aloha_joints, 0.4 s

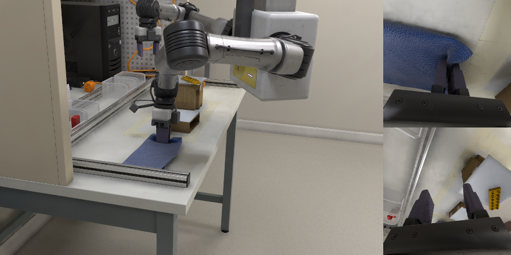R joints 115 78 -101 130 -77 97 -47, 363 -357 216, 0 0 -100, -99 -17 0, 54. L joints 102 22 -124 123 81 -66 70, 392 90 17, 7 11 -99, -51 -85 -13, 8. Torso joints 300. Base. Camera 650 1328 521, -26 -90 -34, -96 26 3
[1.787, 0.384, -2.164, 2.144, 1.405, -1.153, 1.215, 0.08, 2.015, 1.354, -1.761, 2.264, -1.341, 1.701, -0.824, 0.57, 0.300, 0.000, 0.000, 0.000]

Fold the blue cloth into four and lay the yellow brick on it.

[1.805, 0.434, -2.138, 2.154, 1.460, -1.135, 1.152, 0.00, 2.015, 1.353, -1.761, 2.264, -1.340, 1.700, -0.822, 0.57, 0.300, 0.000, 0.000, 0.000]
